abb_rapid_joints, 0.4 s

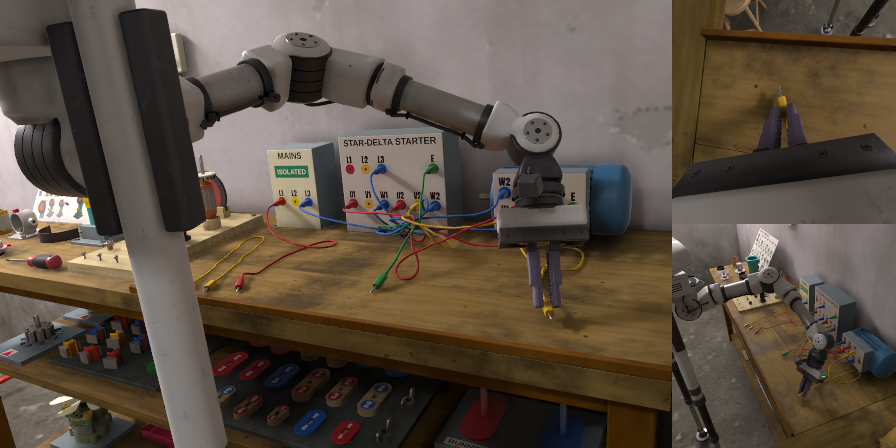R joints 22 103 116 83 40 64 -86, 432 -502 28, -50 -2 -87, -4 100 0, 10. Torso joints 573. Base. Camera -287 -426 343, 93 26 -26, 24 -97 -11
MoveAbsJ [22.1,102.7,116.4,82.7,39.7,64.5,-86.1], vmax, fine, tool0;
g_MoveTo 9.5;
Set_torso [573.0];
Set_base [0.0,0.0,0.0];

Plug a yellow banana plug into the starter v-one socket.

MoveAbsJ [24.8,103.4,113.9,78.1,39.8,74.6,-77.1], vmax, fine, tool0;
g_MoveTo 0.0;
Set_base [0.1,-0.1,0.0];
